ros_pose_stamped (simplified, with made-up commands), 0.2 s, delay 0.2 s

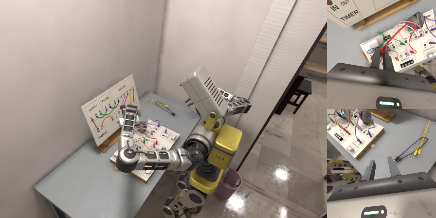R 307 -401 1018, 49 57 -66, 76 -65 0, 36. L 468 151 1078, 23 -16 -96, -61 -79 -1, 10. Base. Camera -43 828 1960, 31 -71 -63, -86 -49 12
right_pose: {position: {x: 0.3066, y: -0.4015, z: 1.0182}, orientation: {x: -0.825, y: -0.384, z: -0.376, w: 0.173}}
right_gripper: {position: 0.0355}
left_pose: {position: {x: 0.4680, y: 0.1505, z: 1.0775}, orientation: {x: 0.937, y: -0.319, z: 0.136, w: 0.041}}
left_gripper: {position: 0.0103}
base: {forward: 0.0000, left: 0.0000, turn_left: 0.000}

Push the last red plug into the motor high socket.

right_pose: {position: {x: 0.3065, y: -0.4015, z: 1.0183}, orientation: {x: -0.825, y: -0.384, z: -0.376, w: 0.173}}
left_pose: {position: {x: 0.4544, y: 0.0580, z: 1.0745}, orientation: {x: 0.944, y: -0.242, z: 0.219, w: 0.054}}
left_gripper: {position: 0.0000}
